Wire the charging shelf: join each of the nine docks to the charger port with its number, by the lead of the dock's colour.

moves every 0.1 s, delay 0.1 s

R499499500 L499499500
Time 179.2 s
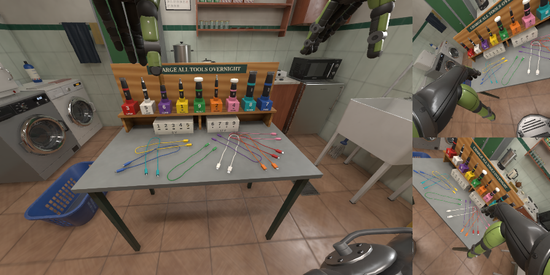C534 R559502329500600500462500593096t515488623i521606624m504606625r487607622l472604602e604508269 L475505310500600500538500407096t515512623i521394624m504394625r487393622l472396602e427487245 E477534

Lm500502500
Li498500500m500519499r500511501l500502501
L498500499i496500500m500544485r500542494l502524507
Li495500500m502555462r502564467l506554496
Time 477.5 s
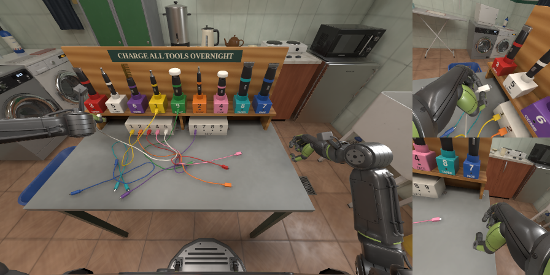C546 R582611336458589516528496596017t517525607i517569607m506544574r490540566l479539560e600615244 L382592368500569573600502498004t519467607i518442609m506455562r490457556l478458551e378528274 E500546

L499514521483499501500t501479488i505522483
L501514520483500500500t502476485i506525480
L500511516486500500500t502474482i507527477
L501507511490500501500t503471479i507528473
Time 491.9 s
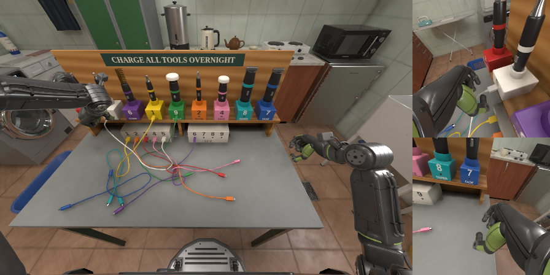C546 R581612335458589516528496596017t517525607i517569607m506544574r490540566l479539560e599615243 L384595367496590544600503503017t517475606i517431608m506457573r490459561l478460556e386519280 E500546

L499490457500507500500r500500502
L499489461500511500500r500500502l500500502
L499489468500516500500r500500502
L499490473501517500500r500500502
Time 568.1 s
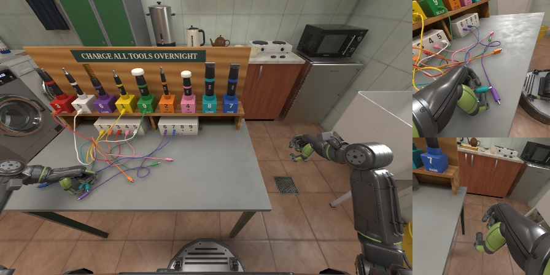C546 R582611336458589516528496596017t517525607i517569607m506544574r490540566l479539560e600616244 L374639313536590476436505423008t518470607i518437608m506457575r490460566l479461560e374594243 E500546

Lt499501500i501505500
Lt499503499
Li500505500
Lt499503500i500505500
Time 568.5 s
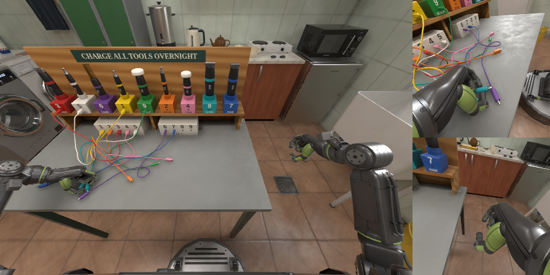C546 R582611336458589516528496596017t517525607i517569607m506544574r490540566l479539560e600615244 L374639313537590476436506423006t518470606i519442608m506457575r490460565l479461560e374594243 E500546

Li500505500
Lt500496500i501503498m500500499
L500501499t500487496i502511493m500500497r500500498l500500498
Lt501479490i504517487r500500497l501500497
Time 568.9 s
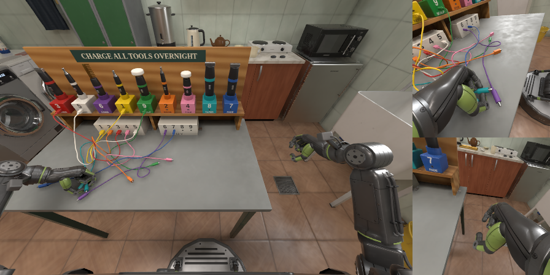C546 R582611336458589516528496596017t517525607i517569607m506544574r490540566l479539560e600615244 L374639313537590476436506423004t519470606i519446608m506457574r490460565l479461560e374594243 E500546

Lt502477487i504520485m500500497
Li502520486m500500497r500500497l501499497
Lt502478487m500500497r500500497
Lm500500497l500500498
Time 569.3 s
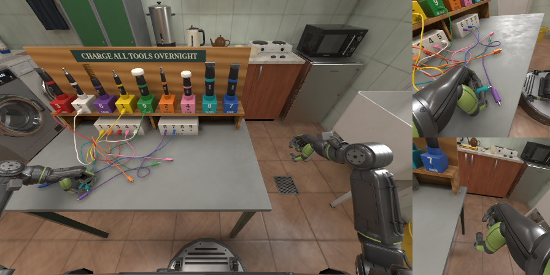C546 R582611336458589516528496596017t517525607i517569607m506544574r490540566l479539560e600615244 L374639313537590476436506423000t519466606i519446607m506457570r490460562l479460556e374594243 E500546

Li505522485m500500497r500500497l500500498
hold
Lt501478486m500500497r500499497l500499498
hold
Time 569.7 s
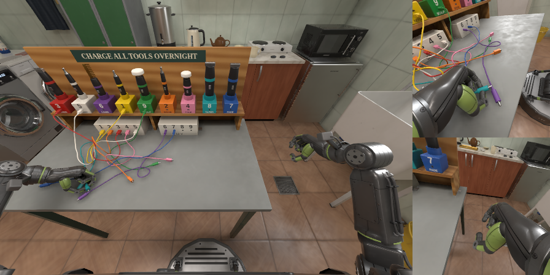C546 R582611336458589516528496596017t517525607i517569607m506544574r490540566l479539560e600615244 L374639313537590476436506423000t519466607i519446608m506457567r490460559l479460554e374594243 E500546

hold
Lm500499498r499499499l500499498
L500497500498500499500
L500491500496500496500
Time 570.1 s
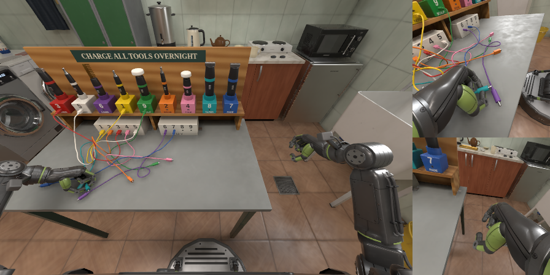C546 R582611336458589516528496596017t517525607i517569607m506544574r490540566l479539560e600615244 L374639313537590476436506423000t519466607i519446608m507456564r490458557l478459552e374593244 E500546

L500481500495500493500t502480487i505521486m500499499r500499499
L500472500493500492500t501484490i504517489m500499498l500499499
L507468501492498491500t500488493i503514492r500499498
L519467501492494490500t500489494i503513493r500499499
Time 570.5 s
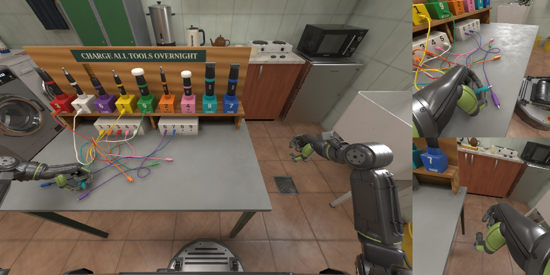C546 R582611336458589516528496596017t517525607i517569607m506544574r490540566l479539560e600615244 L375630313546583468437505422001t519466607i519445609m507455562r490458556l478458550e373591248 E500546

L531471501492491490500i503513492
L540476500493488490500m500500501
L545479500494486489500t500487493i503514491l501500501
L547480501494485489500t501485491i504516489
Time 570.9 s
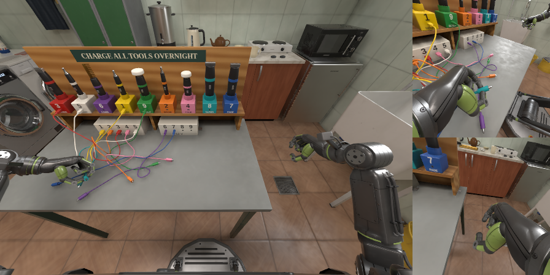C546 R582611336458589516528496596017t517525607i517569607m506544574r490540566l479539560e600615244 L390618313563571468450505413002t519467607i519445609m507455562r490457555l478458550e374594239 E500546

L546481502495485490500t501482489i504518487
L545481502496484490500t501480488i504520486
L542485504497483492500t502478486i505522484e511513475
L536490507498482496500t502477484i505523482
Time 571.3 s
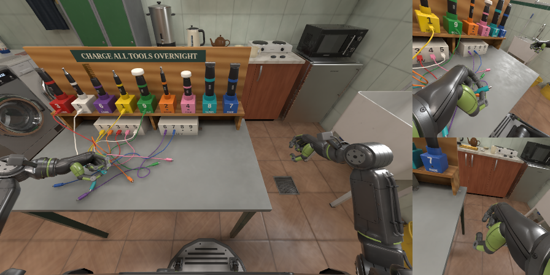C546 R582611336458589516528496596017t517525607i517569607m506544574r490540566l479539560e600615244 L410610315579558480472504404001t518467607i519446609m507455562r490457555l478458551e378601228 E500546

L529495509500481500500
L523499511501481503500
L519502513500482505500t501481488i504519486
L517503514500482506500t501485491i503516490m500500499r500499499l500500499
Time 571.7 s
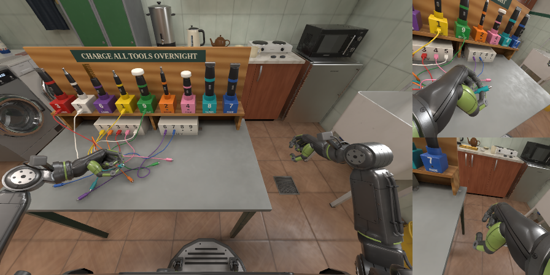C546 R582611336458589516528496596017t517525607i517569607m506544574r490540566l479539560e600615244 L422609320580559502500504400001t519466607i519446609m507455562r490457555l478458551e381603222 E500546

L517504514500482506500t501487493i503514492
L517504513499482506500t501485491i503516490e506508503
L517503513499482506500t501486492i503515490
L517503514498482506500t501488493i503513492l500500501
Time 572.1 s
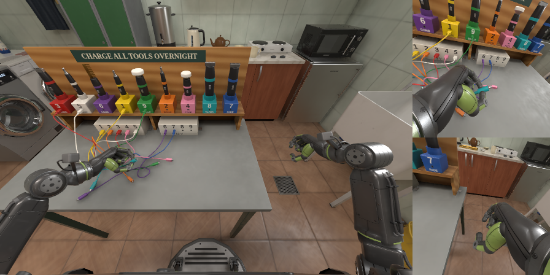C546 R582611336458589516528496596017t517525607i517569607m506544574r490540566l479539560e600615244 L430611327571566522526504404002t519467607i519446609m507455562r490456555l478458550e383606223 E500546

L517503515498481506500m500500501r500501501
L517503515498481506500
L517503515497481506500
L517503515497481506500
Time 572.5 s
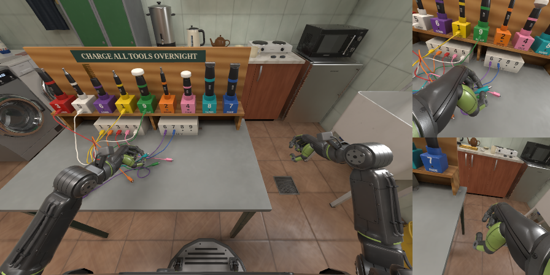C546 R581611336458589516528496596017t517525607i517569607m506544574r490540566l479539560e599616244 L437613334557573538551504414002t519467607i519445609m507455562r490457556l478458551e395618235 E500546

L517503515496482505500t500486492i503515490
L516503515496482505500t500488493i503513492
L516503516496482505500
L517503515496482505500
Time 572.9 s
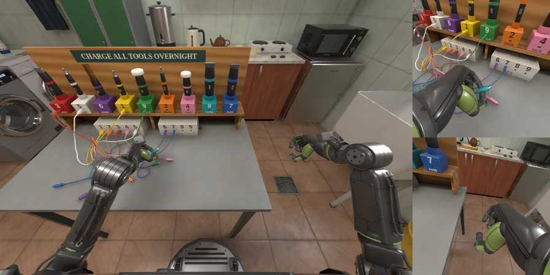C546 R581612336458589516528496596017t517525607i517569607m506544574r490540566l479539560e599616244 L444615341540579547573504432002t518467607i519445609m507455562r490457556l478458551e412625251 E500546

L517503515495482504500
L517503515495482503500
L517503516494482503500
L516503516494482503500e535492533
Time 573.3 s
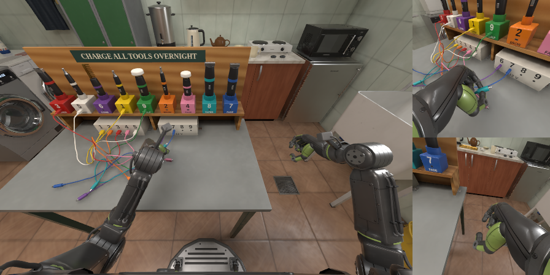C546 R581612336458589516528496596017t517525607i517569607m506544574r490540566l479539560e599615244 L451617348522584550589504454002t518467607i519445609m507455562r490457556l478458551e429625265 E500546

L516503515495482503500t501487493i503514491e533489530
L516503515495482502500t501488493i503513492
L516504518494482501500
L515508521494483501500e540483523
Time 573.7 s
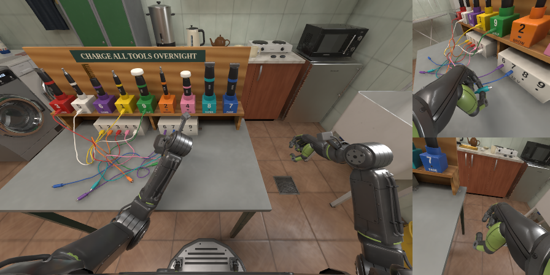C546 R581612335458589516529496596017t517525607i517569607m506544574r490540566l479539560e599615244 L458619355505589546598504480002t519467607i519446609m507455562r490457556l478458551e445620278 E500546

L513514524495487501500e530482520
L509520527497491500500t501487493i503514491e512481521
L503520526499495499500t501485491i504516489e499483520
L499517520499498499500t501482489i504518487e494488516
